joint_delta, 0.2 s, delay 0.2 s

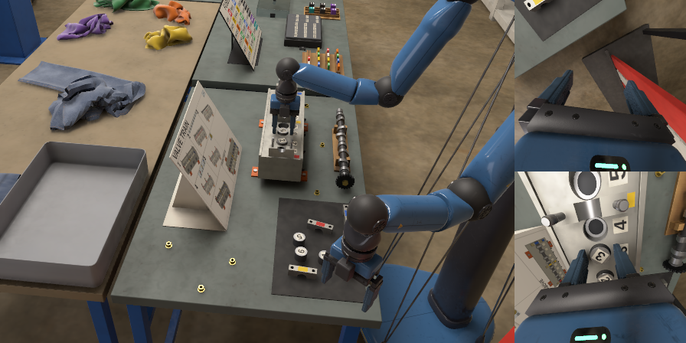R joints 21 15 90 0 -105 -92, 498 -374 129, 0 0 -100, -95 32 0, 47. L joints 15 27 85 0 -112 18, 573 349 208, 2 0 -100, -55 83 -1, 94. Torso joints 806. Base. Camera 947 931 1057, -21 -75 -63, -97 24 4

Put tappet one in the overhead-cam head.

R490498520500482510499
